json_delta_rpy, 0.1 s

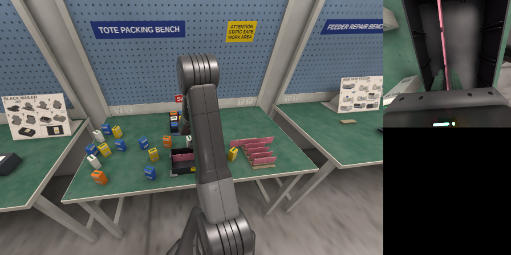R 453 218 40, 0 0 -100, -87 -50 0, 18. Base. Camera -89 34 727, 72 29 -64, 38 -93 0

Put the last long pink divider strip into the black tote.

{"arm": {"position": {"x": 2.8, "y": -4.6, "z": 21.3}}}
